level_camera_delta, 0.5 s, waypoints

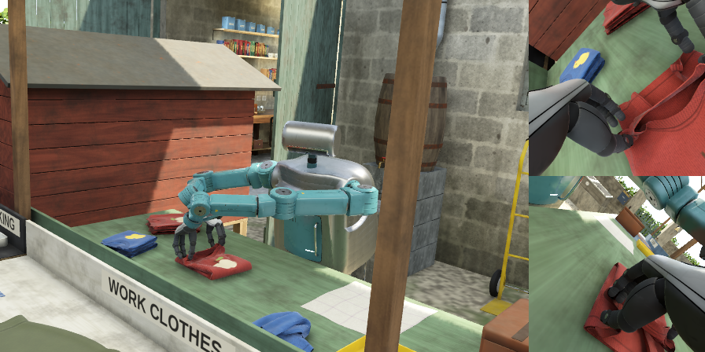R -137 676 1917, 19 96 -19, 69 -27 -68, 24, tips 15 27 124, 22 66 125, 4 66 125. L -231 676 1791, 9 99 -7, 73 -11 -68, 24, tips 15 -27 124, 21 -66 125, 4 -66 125. Base. Camera 718, 1 20 98, 100 -6 0

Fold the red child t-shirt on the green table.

R494499505503500504502t500499500i500500500m500501500 L498499502500500501501t500500500i500500500m500499500 B500500500
